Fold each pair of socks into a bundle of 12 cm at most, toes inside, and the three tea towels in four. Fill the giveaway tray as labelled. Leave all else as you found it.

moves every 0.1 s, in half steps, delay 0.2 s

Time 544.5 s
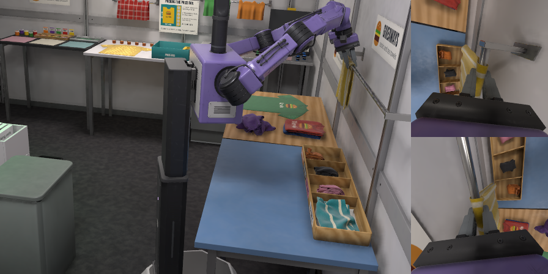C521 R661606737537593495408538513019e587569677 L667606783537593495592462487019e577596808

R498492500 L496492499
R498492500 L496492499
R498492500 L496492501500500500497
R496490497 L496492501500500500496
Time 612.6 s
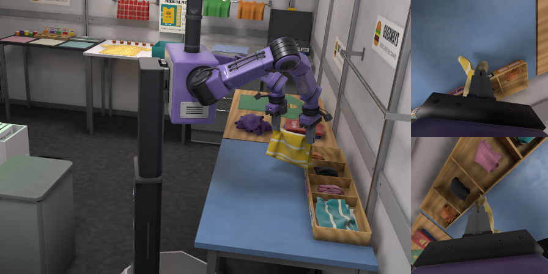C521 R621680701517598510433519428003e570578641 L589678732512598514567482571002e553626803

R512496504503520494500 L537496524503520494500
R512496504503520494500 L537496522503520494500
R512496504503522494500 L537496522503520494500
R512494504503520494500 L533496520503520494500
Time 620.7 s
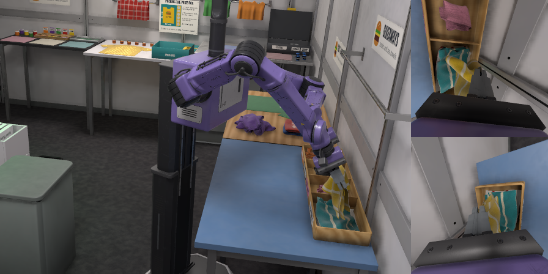C521 R628679603555582486418556508003e536576603 L635678648561579491578438489002e621631734

R546502491497500479500 L543504493495500473500
R545504489495500477500 L540504492496500474500
R543502490497500479500 L538504493497500476500
R537502492499500482500 L530504496498500480500
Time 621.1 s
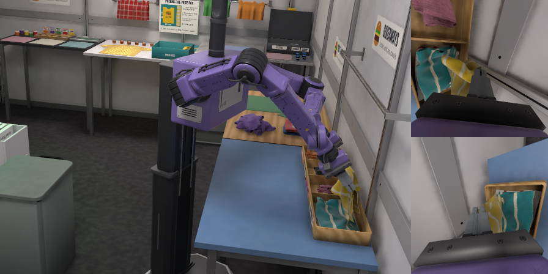C521 R636680602566574485426567506003e538584599 L644679646574566489565425491002e621632734

R526500493499500487500 L524504497498500485500e497508499
R517500494498500489500 L516502500498500489500
hold
hold
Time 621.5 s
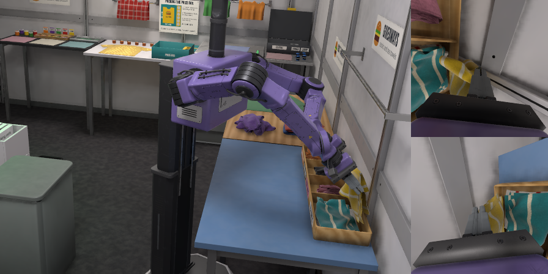C521 R642681601572568485432573505003e538590595 L648679646580559488558419491002e621632733

hold
hold
R507502500 L508500502
R514504501 L516504500
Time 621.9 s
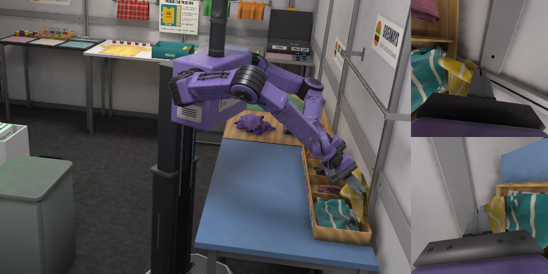C521 R642681601573566485433574505003e538592594 L649679646581557488557418492002e620633733

R523508500 L526508501
R528512500499500498500 L532512499501500497500
R531516498 L537516499
R531520498498500497500 L536518497
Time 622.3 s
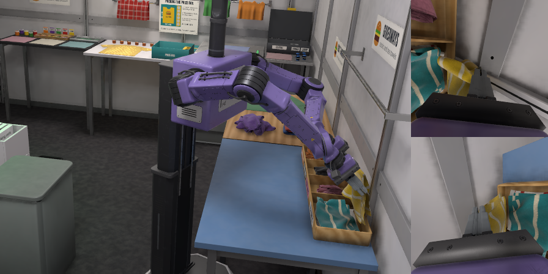C521 R646682601573566485433574505003e541594596 L653681646581557488556418492002e621632733

R530522496 L535520495
R523526495500500496500 L530524496
R514530496 L520530498e495514496
R503534498 L509536499
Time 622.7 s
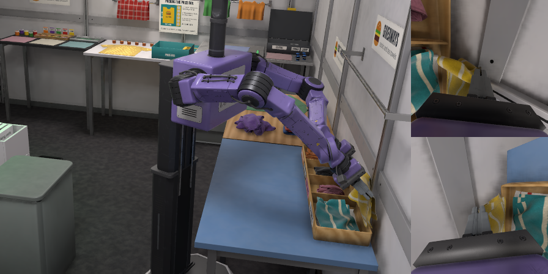C521 R651685600574565484434575504003e544597598 L658684645582556488556417492002e620632733

R495534499 L496536500
R487530501 L487532501
R478522502500500500500 L474522504
R469516502499500503500 L466514506501500502500
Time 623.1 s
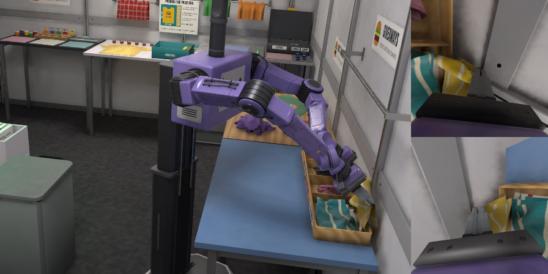C521 R651691600575565484435576504003e545604597 L660690645582556488556417492002e620634732

R464510503 L459506506499500503500
R463510504 L459506506500498504500e496516505
R463512504501500502500 L459506506e496514500
R463514504 L459508506502498503500e496514500
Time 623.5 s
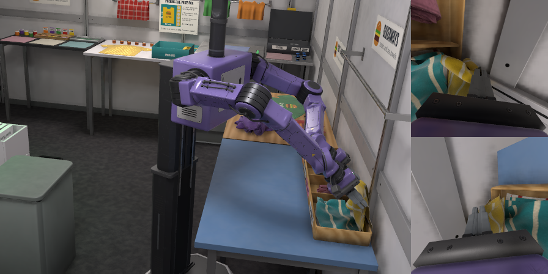C521 R645695601574566484434575504003e542605593 L653692646581558488557418492002e619636732

R465516505501500502500 L459510506502500503500e497510502
R465516505499500503500 L461512505500500504500
R467518504 L461514505500500504500
R467520504499500503500 L462516507501500506500
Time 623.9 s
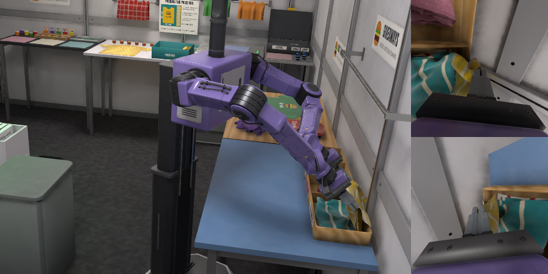C521 R639697602573567485433574504003e538606590 L646694646579560488559420491002e618639732

R467522504 L462520507501500506500
R467520504501500502500 L465522505501500506500
R467522504 L465524505501500506500
R470522504501500502500 L465526505501500506500e491520496
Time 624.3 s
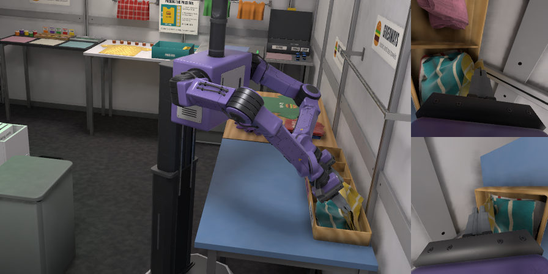C521 R634701602572567485432573504003e536607588 L640697647578562489561422491002e618640732

R472526503499500503500 L465528505501498506500
R472526503500502504500 L470528504501498506500
R472528503500502504500 L472530503501500506500
R473528502500500504500 L474532504501500506500
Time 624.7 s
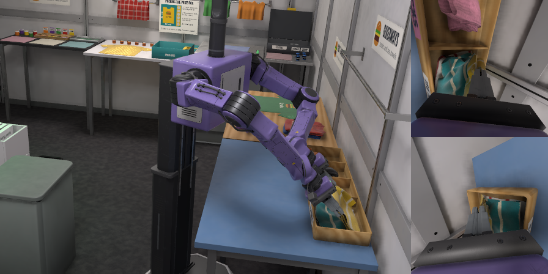C521 R627705603571569485431572505003e533610585 L633702648575565490565424491002e616644731

R473530502500500504500 L474534504501500506500
R474530504500500504500 L477536505501500506500
R478528502 L480534502501500506500e490518499
R482524501501500502500 L486530504501500506500
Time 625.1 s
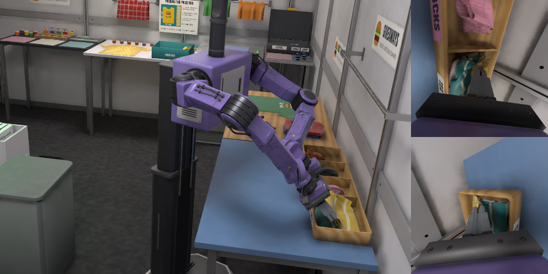C521 R623711603569571485429570505003e532613584 L628708648572568490568427490002e615646730

R487520501501500502500 L489524502
R491514501 L492518502499500503500
hold
hold
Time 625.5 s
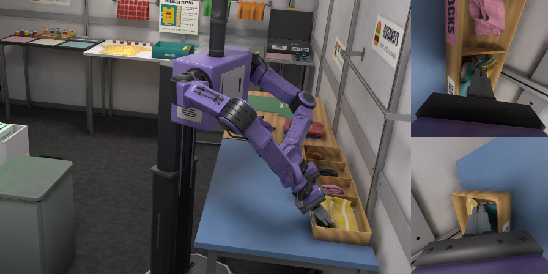C521 R620714604568572485428570505003e531615583 L626713649570570490570429490002e613648730

R498500501
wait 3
L500500500
R501500502
L501500497
R502500503498500501517 L501500497501500502518
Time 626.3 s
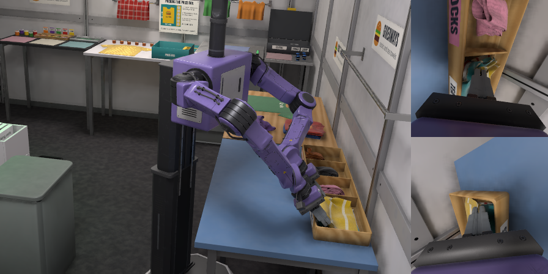C521 R620715604568572485428569505003e531615583 L626713649570570490570429490002e613648730

hold
L499500498500500500500
hold
hold
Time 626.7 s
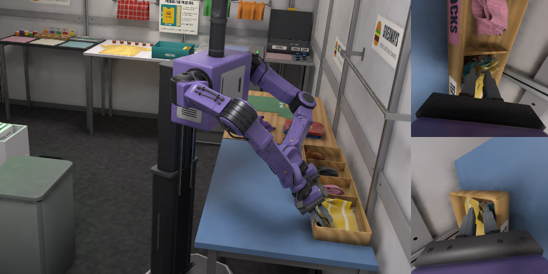C521 R620715604568572485428569505020e532615584 L626713648570571490570430490020e613648729

hold
R498498501
R496496500 L496496500
R491490501 L492490502
R486486504 L486486504
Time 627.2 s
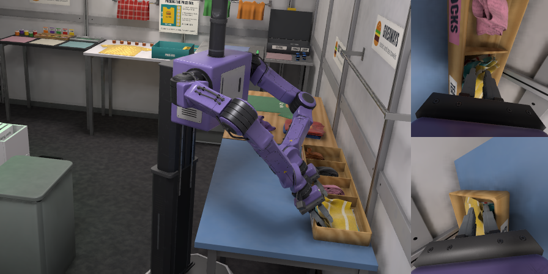C521 R620715604568572485428569505020e532615584 L626713648570571490570429490020e613648729

R483480506 L481482504
R478478506 L476478503
R475474506 L476474503
R474472507 L473472505e498504501
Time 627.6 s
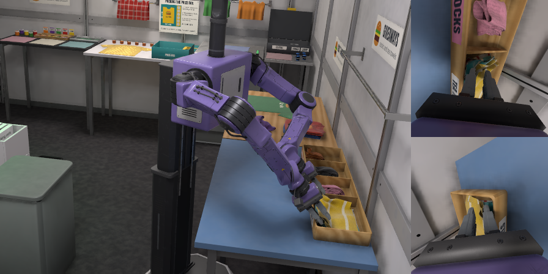C521 R617712605568572485428569505020e529613582 L623710649570571490570429490020e613648729

R474470507500500500525 L473470505500500500525e498506504
R478470502501500502500 L478470506500500504500
R481470500 L488468507501500509500
R482464494500502504500 L492462510502500515500
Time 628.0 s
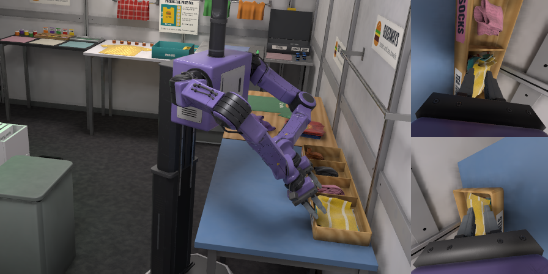C521 R613707606568572485428569505038e526610580 L618706649570571490570429490041e613648730

R480456494500502507500 L494454513505500520500
R478448490498502508500 L490446515505500523500e516480518
R475446489498500508500 L490444515506498525500e516478518
R476446491498500508500 L490442515503498524500e513480518
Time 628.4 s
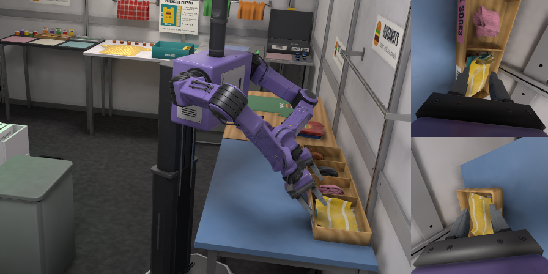C521 R609700605566574484426567506045e523603579 L617699651563578491577437489045e615646732

R476446491498500508500 L490444515505500523500e515474517
R479452492498502508500 L492448514503500521500e514476515
R481458493500502507500 L494454513503500521500e512476512
R486466492 L494464509503500517500e509480506
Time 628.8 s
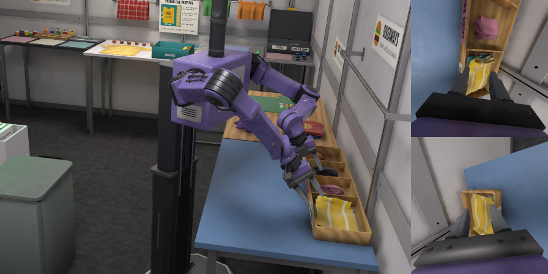C521 R604689603562577483423563505045e517590580 L615687654549587493586450487045e619641736

R490474495500500504500 L495474508503500512500e506486506
L498486504
R497494499 L498494501
hold
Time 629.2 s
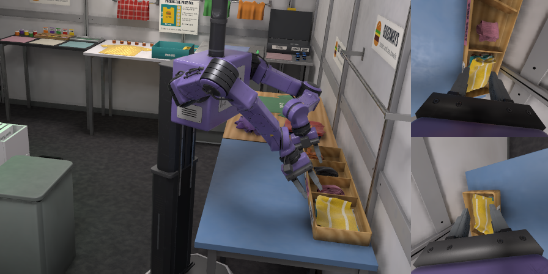C521 R602684602560578483421561505045e515585582 L614682656542591494590458487045e620638738

hold
hold
R493500497500502500540 L491500508500500500540
R484498493500504500540 L482502516501502502540
R473496486499506503534 L470504528499506503534
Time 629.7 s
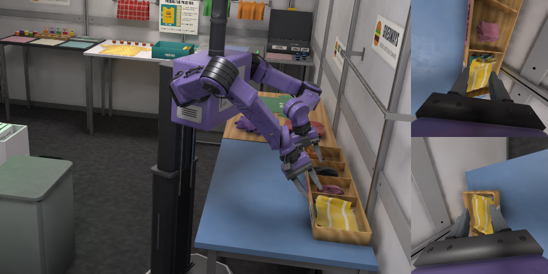C521 R602684602559579483421561505045e515584582 L614682656541591494590458487045e620638737

R465494481499508503500 L462504534500508504500e502502522
R460496480500510504500 L456504539500510504500e501504525
R458496481502510503500 L452504541503510505500e501506525
R457496479502510503500 L452506541503510505500e501504525
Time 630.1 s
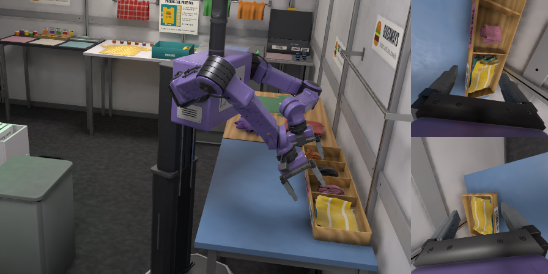C521 R597684599558579481420560508094e510583581 L608682660540592493590460484094e620638741

R459496478500510504500 L452506541503510505500e501506525
R459496478500512504500 L454506540500510504500
R460496480500512504500 L454506540500510504500
R463494481500510504500 L457504538502508503500
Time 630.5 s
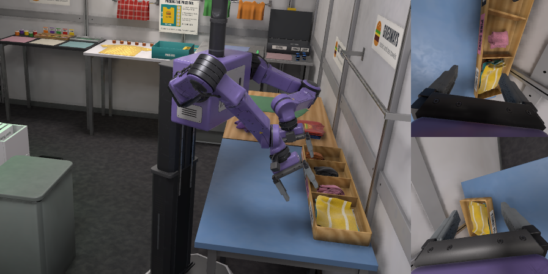C521 R590683595555581478420558514094e503582579 L599683667536593491590463477094e620639746

R468496482499508503500 L461504533502508503500
R473498486501506502500 L471504525502506503500e500504512
R482498490501506502500 L480502517e499506510
R490500495 L489500509501502502500
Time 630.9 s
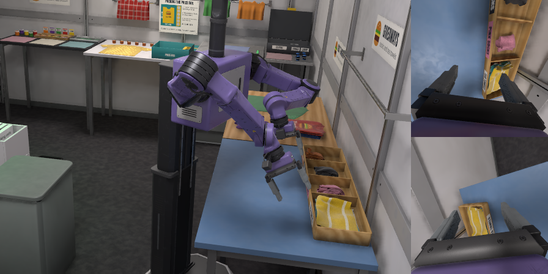C521 R584682592552582475420557518094e499581579 L593684673534593490589464473094e621638748

L496500505
hold
hold
hold
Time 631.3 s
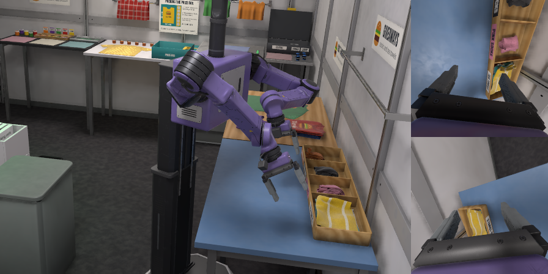C521 R581682591551582474420556521094e497581579 L590684675533594489589465471094e620639750

hold
hold
hold
hold
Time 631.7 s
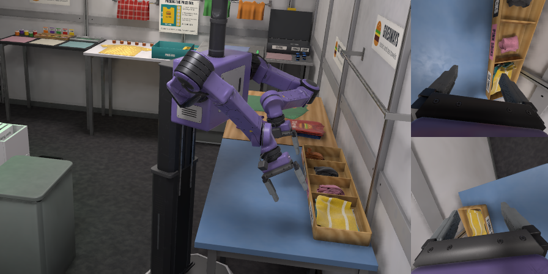C521 R581682591550582474420556521094e497581579 L590684675533594489589465471094e620639750

hold
hold
hold
hold
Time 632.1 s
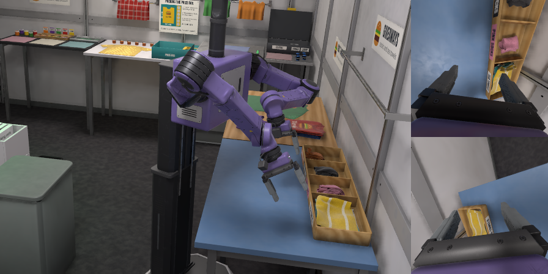C521 R581682591550582474420556521094e497581579 L590684675533594489589465471094e620639750

done
